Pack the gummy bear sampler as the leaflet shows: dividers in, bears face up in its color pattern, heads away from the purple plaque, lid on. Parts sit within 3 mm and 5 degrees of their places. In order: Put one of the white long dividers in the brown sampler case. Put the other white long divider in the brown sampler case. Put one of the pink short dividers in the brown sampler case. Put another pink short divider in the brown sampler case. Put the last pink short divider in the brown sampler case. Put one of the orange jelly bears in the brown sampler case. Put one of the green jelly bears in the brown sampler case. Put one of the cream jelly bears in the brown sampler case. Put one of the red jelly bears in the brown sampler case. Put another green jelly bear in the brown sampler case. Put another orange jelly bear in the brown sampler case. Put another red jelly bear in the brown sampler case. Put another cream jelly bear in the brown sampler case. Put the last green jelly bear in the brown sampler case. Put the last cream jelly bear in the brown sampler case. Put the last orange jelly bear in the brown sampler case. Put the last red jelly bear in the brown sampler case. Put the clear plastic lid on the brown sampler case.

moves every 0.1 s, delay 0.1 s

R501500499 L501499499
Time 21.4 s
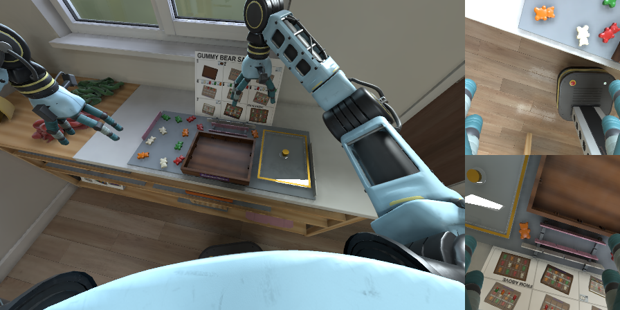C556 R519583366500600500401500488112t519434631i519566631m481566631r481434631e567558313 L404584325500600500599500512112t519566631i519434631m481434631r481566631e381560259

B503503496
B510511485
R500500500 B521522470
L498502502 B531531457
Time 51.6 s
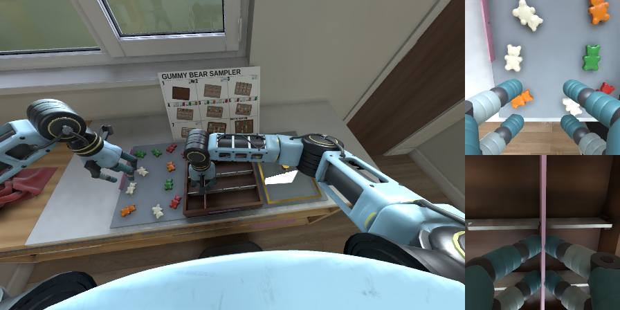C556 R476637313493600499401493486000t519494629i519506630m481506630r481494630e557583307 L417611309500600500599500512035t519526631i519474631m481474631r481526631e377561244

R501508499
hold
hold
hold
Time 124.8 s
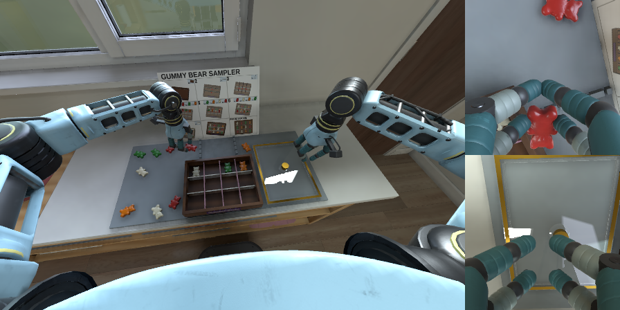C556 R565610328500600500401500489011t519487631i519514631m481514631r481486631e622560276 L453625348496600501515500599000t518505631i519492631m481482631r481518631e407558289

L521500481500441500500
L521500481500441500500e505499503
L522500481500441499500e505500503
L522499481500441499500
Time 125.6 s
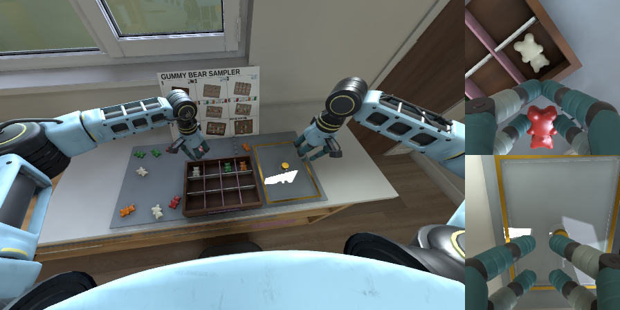C556 R565611328500600500401500489011t519487631i519514631m481514631r481486631e622560276 L467625337498600497410500543000t518505631i519492631m481482631r481518631e409559291

L528500477483456501500
L531502475472470500500
L528507478470484498500
L522510484474493498500
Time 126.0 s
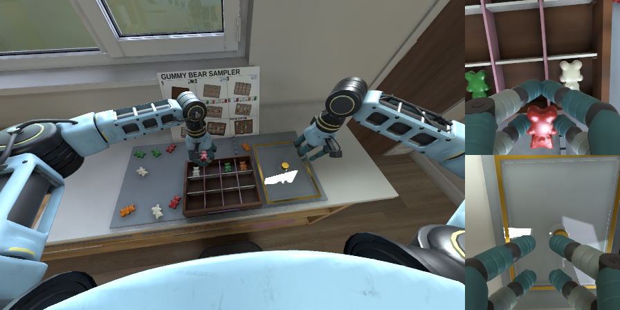C556 R565610328500600500401500489011t519487631i519514631m481514631r481486631e622560276 L476626330501599483400500493000t518505631i519492631m481482631r481518631e415562293

L513509489484498498500
hold
hold
hold
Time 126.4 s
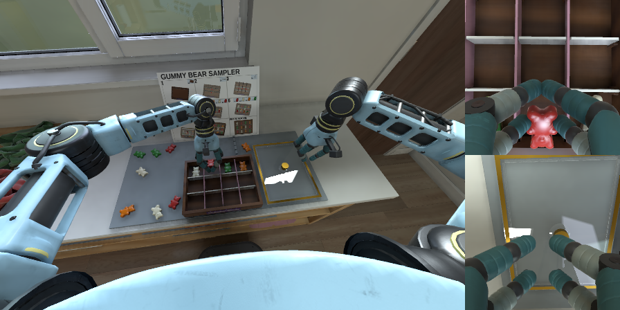C556 R565611328500600500401500489011t519487631i519514631m481514631r481486631e621560275 L482628325505592461401500487000t518505631i519492631m481482631r481518631e422566295

hold
hold
L499506500
L498511500
L498517500
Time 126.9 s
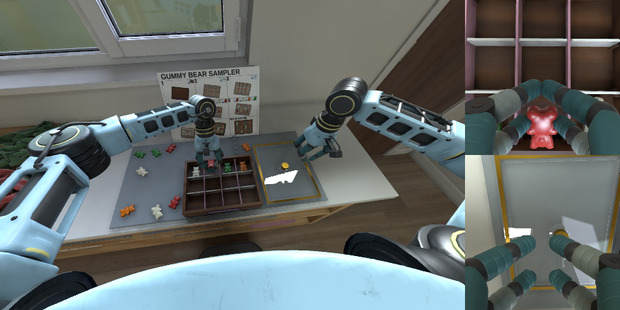C556 R565611328500600500401500489011t519487631i519514631m481514631r481486631e621560275 L482628325505592461401500487000t518505631i519492631m481482631r481518631e423566296

L499518500501500500500
L499518500
L499516499
L499512499t500502499i500500499m500503499r500497499
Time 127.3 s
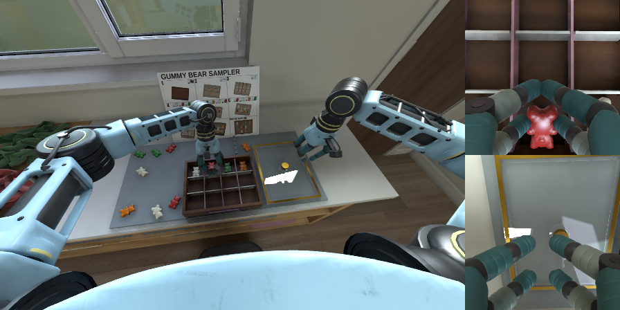C556 R565611328500600500401500489011t519487631i519514631m481514631r481486631e622560276 L482634325505592461401500487000t518505631i519492631m481482631r481518631e424568295

Lt500510500i500492500m500500499r500501499
Lt500515500i500487500m500497500r500503500
Lt500513500i500487500
Lm500497500r500503500
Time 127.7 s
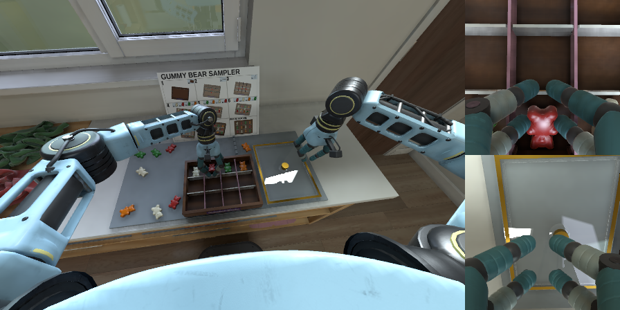C556 R565611328500600500401500489011t519487631i519514631m481514631r481486631e622560276 L482637326505592461401500487010t518513631i519487631m481481631r481519631e424570295

Li500496500r500502500
Lr500501500
Lr500501500
hold
Lm500498500
Lr500502500
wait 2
L499490499m500497501
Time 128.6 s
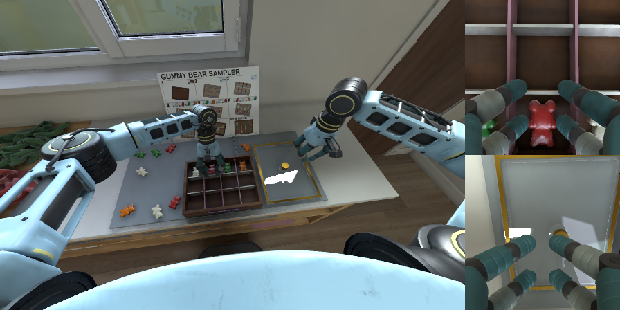C556 R565611328500600500401500489011t519487631i519514631m481514631r481486631e622560276 L482637326505592462401500487026t518521631i519479631m481479631r481521631e424570295

L498479499500501500500
L491466502501508500500m500499500
L482460507503517500500m500501500r500499500
L468467513505531500500r500499500
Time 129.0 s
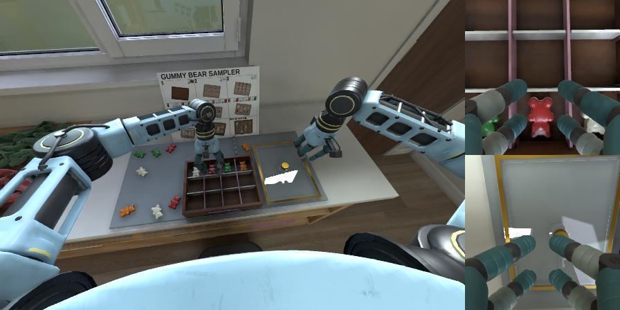C556 R565611328500600500401500489011t519487631i519514631m481514631r481486631e621560275 L480631326503593462400500491026t518521631i519479631m481477631r481522631e423567295

L457480518506542500500
L449491522507550499500
L445496523507554498500t500501500
L443498524507555497500r500501500
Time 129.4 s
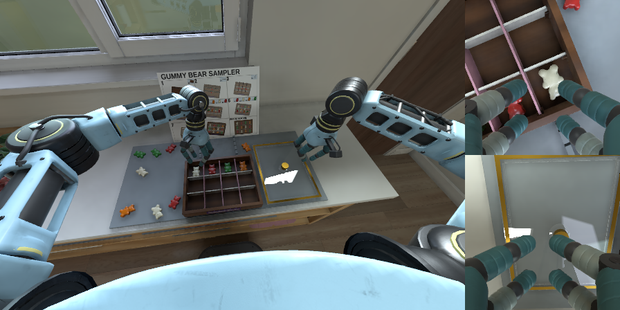C556 R565611328500600500401500489011t519487631i519514631m481514631r481486631e621560276 L470624331491595469404500527026t518521631i519479631m481478631r481521631e419561295

L442499524506556496500
L442499524506556495500
L441500524505556494500
L441500524504556494500
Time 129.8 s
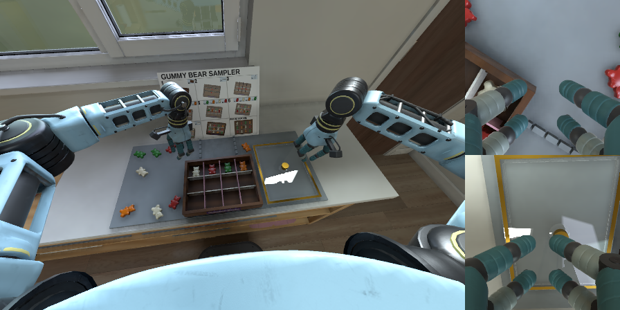C556 R565611328500600500401500489011t519487631i519514631m481514631r481486631e622560275 L450624340482597486442501581027t518522631i519479631m481478631r481522631e411558292

L441500524503556493500i500499500
L441499525502556493500
L441499525501556492500
L441500525500555492500
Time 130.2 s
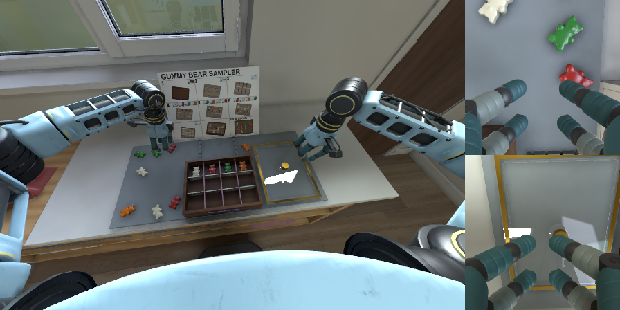C556 R565610328500600500401500489011t519487631i519514631m481514631r481486631e622560276 L432624349486599499499501600028t518522631i519478631m481478631r481522631e401557285

L442503524499554492500
L449515522499548494500
L457527518499541495500
L471533512499528497500
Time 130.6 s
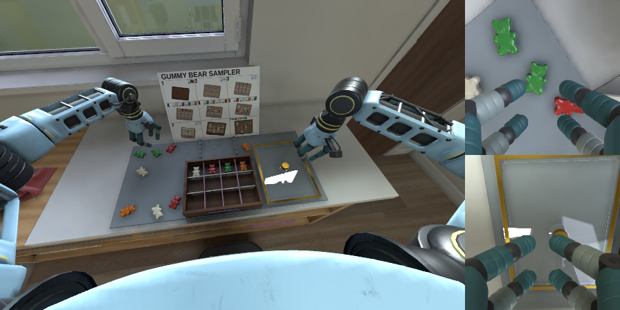C556 R565610328500600500401500489011t519487631i519514631m481514631r481486631e622560276 L415626356495600502552501585028t518522631i519478631m481478631r481522631e397558282

L483531506
L493522502500507500500
hold
hold
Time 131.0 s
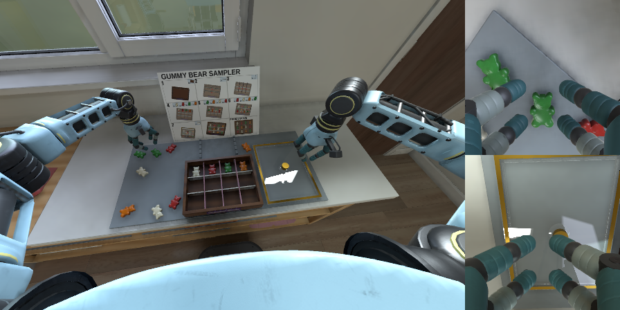C556 R565610328500600500401500489011t519487631i519514631m481514631r481486631e622560275 L409635359497600502567500574028t518522631i519478631m481478631r481522631e400562283

hold
hold
hold
L500507498
L501515498501499500500
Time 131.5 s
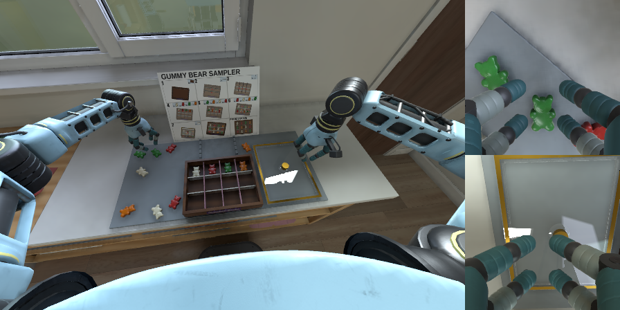C556 R565610328500600500401500489011t519487631i519514631m481514631r481486631e622560276 L409636359497600502568501574028t518522631i519478631m481478631r481522631e400563284

L501520498
L501521498501498500500
L500517498
L500513498t500496500i500505500m500505500r500496500
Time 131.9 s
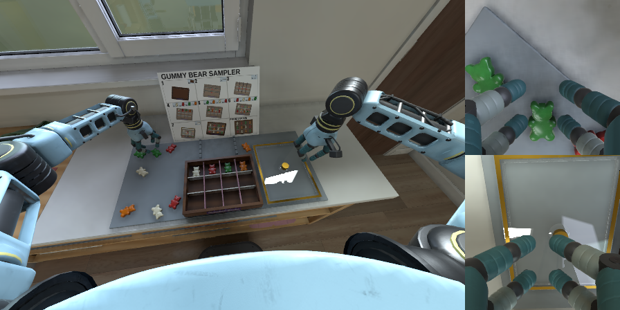C556 R565610328500600500401500489011t519487631i519514631m481514631r481486631e622560276 L409641359497600502567500574028t518522631i519478631m481478631r481522631e401565284

L500507499
L500504499t500496500i500505500m500505500r500496500
L500503499t500496500i500505500m500505500r500496500
Lt500496500i500505500m500505500r500496500
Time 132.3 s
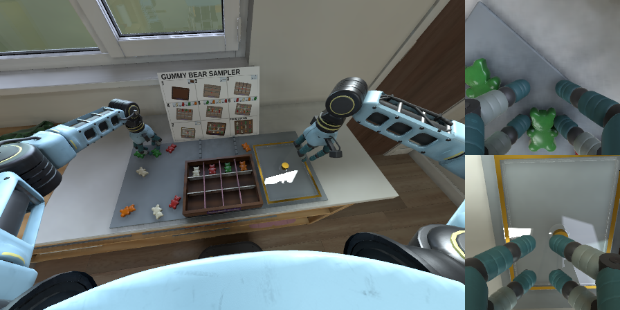C556 R565610328500600500401500489011t519487631i519514631m481514631r481486631e622560276 L409644359497600503566500575020t518518631i519482631m481481631r481519631e402566285

Lt500496500i500505500m500505500r500496500
Lt500496500i500505500m500501500r500501500
Lt500496500i500505500r500501500
Lt500496500i500505500
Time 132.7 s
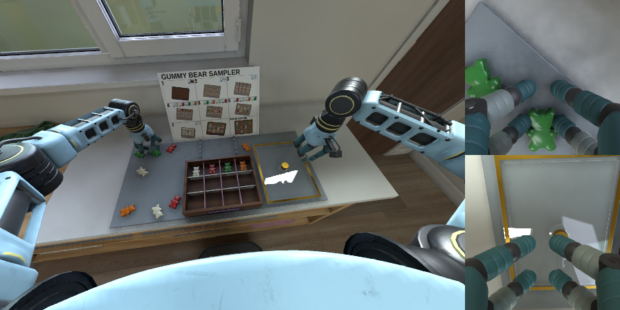C556 R565611328500600500401500489011t519487631i519514631m481514631r481486631e621560276 L409644359497600502566500575010t518514631i519487631m481481632r481517631e402567285

Lt500496500i500505500
Lt500496500i500505500m500501500
Lt500496500i500504500
Lt500496500i500503500
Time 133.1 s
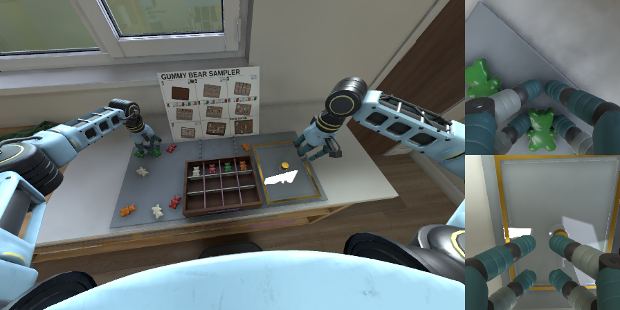C556 R565611328500600500401500489011t519487631i519514631m481514631r481486631e622560276 L409644359497600502566500575000t518508631i519493631m481481631r481517631e402567285

Lt500499499i500504498m500504499r500497499
Lt500499499m500505499r500496499
Lt500498499i500506498m500506499r500495499
L500501499i500505498r500495499
L501492499
L502481498500501500500
L506466495500503500500
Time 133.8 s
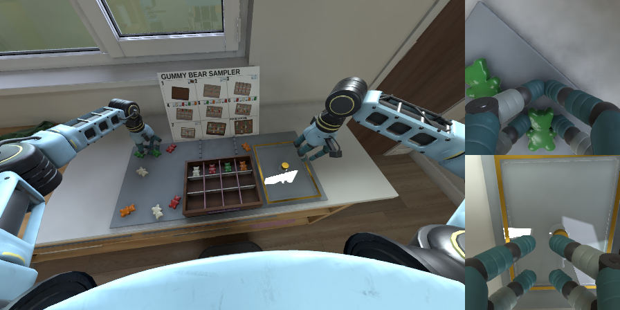C556 R565611328500600500401500489011t519487631i519514631m481514631r481486631e622560276 L409644359497600502566500575000t518508631i519495631m481482631r481516631e402566284

L513456489500506499500e484477490
L527457478500513499500
L541465467500519500500
L555478457499526500500
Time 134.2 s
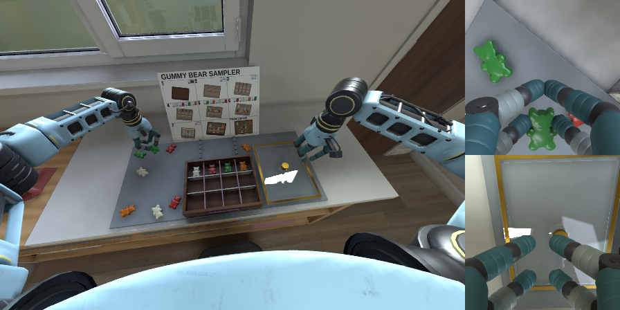C556 R565611328500600500401500489011t519487631i519514631m481514631r481486631e622560275 L414632355497600503572500569000t518508631i519495631m481482631r481516631e397561281

L564488451499530500500
L569495448499532499500
L570498446500533499500
L571499445502532500500
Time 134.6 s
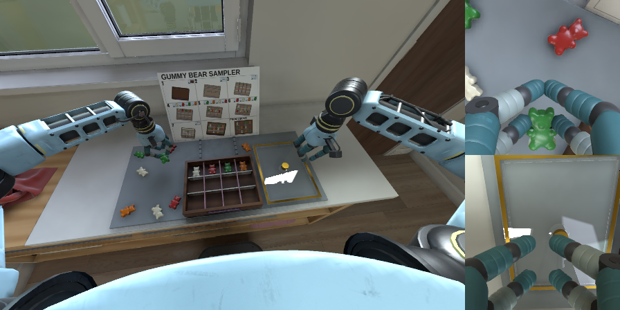C556 R565611328500600500401500489011t519487631i519514631m481514631r481486631e622560276 L434628341498600504590500544000t518508631i519495631m481482631r481516631e392558277

L570500445506530503500
L566501447517522506500
L561501450527514508500e512501513
L549500459530506506500e515506514
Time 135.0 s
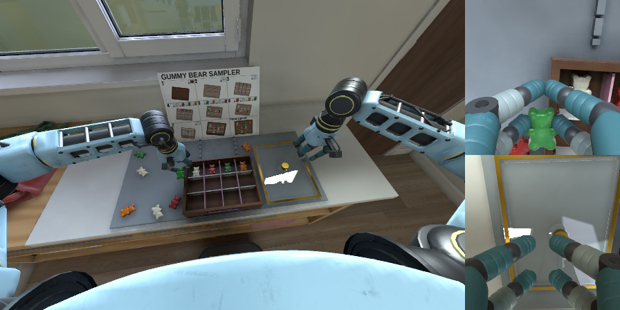C556 R565611328500600500401500489011t519487631i519514631m481514631r481486631e622560276 L455628325495599516599503516000t518508631i519495631m481482631r481516631e393558278

L537499469527502504500e516508515
L523499481518501501500e513506511
Le509502507
hold
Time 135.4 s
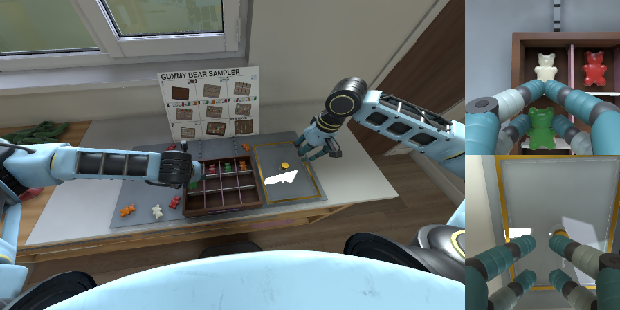C556 R565611328500600500401500489011t519487631i519514631m481514631r481486631e621560276 L466628317491590542599504513000t518508631i519495631m481482631r481516631e397560282

hold
L500499499500500500500
hold
L499500499
L499505499500501500500
L499511499499503500500
